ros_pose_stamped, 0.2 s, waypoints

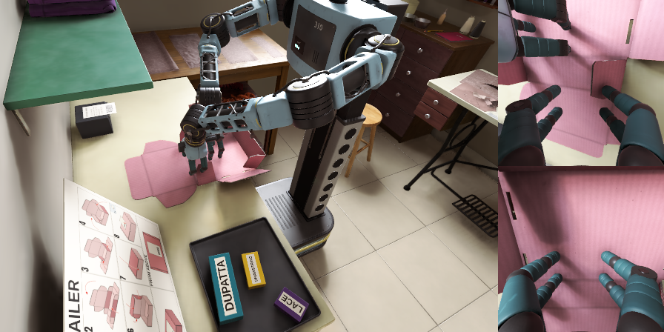R 442 -21 817, 0 0 -100, 0 100 0, 57, tips 19 -37 131, 19 36 131, -19 35 131, -19 -37 131. L 534 59 862, 1 -31 -95, -1 95 -31, 56, tips 19 37 131, 19 -36 131, -19 -36 131, -19 36 131. Base. Camera 690 719 1517, -35 -62 -71, -90 42 7
right_pose: {position: {x: 0.4419, y: -0.0214, z: 0.8172}, orientation: {x: 0.001, y: -1.000, z: 0.001, w: 0.000}}
right_gripper: {position: 0.0566}
right_thumb: {thumb_x: 0.0189, thumb_y: -0.0366, thumb_z: 0.1312}
right_index: {index_x: 0.0186, index_y: 0.0362, index_z: 0.1310}
right_middle: {middle_x: -0.0186, middle_y: 0.0350, middle_z: 0.1308}
right_ring: {ring_x: -0.0186, ring_y: -0.0367, ring_z: 0.1311}
left_pose: {position: {x: 0.5335, y: 0.0592, z: 0.8621}, orientation: {x: -0.004, y: 0.988, z: -0.157, w: 0.004}}
left_gripper: {position: 0.0564}
left_thumb: {thumb_x: 0.0185, thumb_y: 0.0366, thumb_z: 0.1312}
left_index: {index_x: 0.0186, index_y: -0.0360, index_z: 0.1314}
left_middle: {middle_x: -0.0186, middle_y: -0.0362, middle_z: 0.1314}
left_ring: {ring_x: -0.0186, ring_y: 0.0364, ring_z: 0.1310}
base: {forward: 0.0000, left: 0.0000, turn_left: 0.000}

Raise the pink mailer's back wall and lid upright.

right_pose: {position: {x: 0.4417, y: -0.0219, z: 0.8081}, orientation: {x: 0.001, y: -1.000, z: 0.001, w: 0.000}}
right_gripper: {position: 0.0562}
right_thumb: {thumb_x: 0.0189, thumb_y: -0.0360, thumb_z: 0.1315}
right_index: {index_x: 0.0186, index_y: 0.0366, index_z: 0.1314}
right_middle: {middle_x: -0.0186, middle_y: 0.0370, middle_z: 0.1309}
right_ring: {ring_x: -0.0186, ring_y: -0.0358, ring_z: 0.1312}
left_pose: {position: {x: 0.5255, y: 0.0972, z: 0.8643}, orientation: {x: 0.002, y: 0.998, z: -0.061, w: 0.001}}
left_gripper: {position: 0.0566}
left_thumb: {thumb_x: 0.0185, thumb_y: 0.0368, thumb_z: 0.1312}
left_index: {index_x: 0.0186, index_y: -0.0368, index_z: 0.1311}
left_middle: {middle_x: -0.0186, middle_y: -0.0357, middle_z: 0.1312}
left_ring: {ring_x: -0.0186, ring_y: 0.0362, ring_z: 0.1310}
base: {forward: 0.0000, left: 0.0001, turn_left: 0.000}
